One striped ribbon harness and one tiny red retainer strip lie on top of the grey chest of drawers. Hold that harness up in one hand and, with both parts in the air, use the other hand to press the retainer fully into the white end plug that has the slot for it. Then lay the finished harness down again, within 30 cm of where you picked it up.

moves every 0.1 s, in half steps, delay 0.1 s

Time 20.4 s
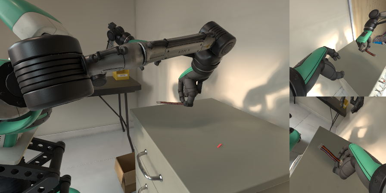C518 R528542375494600500501500600005t518532607i518559608m507545563r490542556l478542551e462509309 L505522427528582450409539513040t515482624i524428626m506426625r490460566l479461560e428554501

R446438501502568514500 L498504473463544463500t500498500i500502500m500503500
R449452500503566512500 L499504472462544465500t500501500
R456466501504556511500 L502506471462544465500t500496499i500504499m500504499r500500499l500500499
R467476500504542508500 L504504470462544465500t500498500i500500499m500501500r501500500
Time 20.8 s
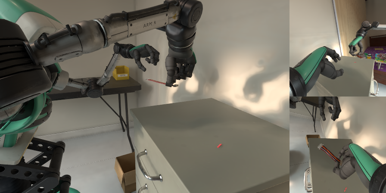C518 R517530376487599506546500589004t518533606i518560608m507545563r490543556l478542551e452508299 L504522420525559424429565527032t515478624i524431626m506430625r490460566l479461560e424569496

R483488499502524504500 L505506468462544465500t500497500i500501500m500501500r501500500e508554425
R493496499 L506506464462544465500t500500501i500498500m500499500r500500501e517534427
R500500500499502502500 L504506460463544463500e526514429
Rt499505497i502491494 L503504457463544463500t500501500i500499500l500500501e535500420
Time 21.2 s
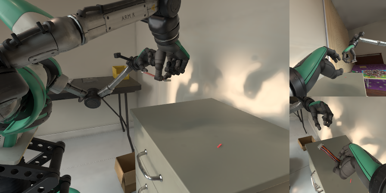C518 R514528376486599510559500581004t518533606i518560608m507545563r490543556l478542551e450509297 L504522413510533406456586525029t515475625i524431625m506431625r490460566l479461559e427577482

L501504447463544463500e541482413
L500504436468540467500e545464421
L495504432479526478500e532466454
L491504440e516482487
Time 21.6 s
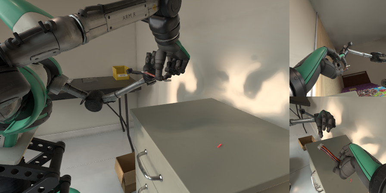C518 R514528376486599509559501581004t518533606i518560608m507545563r490543556l478542551e450509297 L504522401486510401484598512030t515476624i524431625m506431625r490460566l479461560e435572467

L493502464e503494502
L496500486500500500500
hold
hold
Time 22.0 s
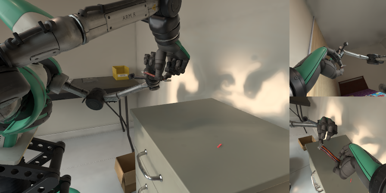C518 R514528376486599509559501581004t518533606i518560608m507545563r490543556l478542551e450509297 L502523395484508402486599510030t515476624i524431625m506431625r490460566l479461560e435571467

hold
hold
hold
Rt498505498
L500500500
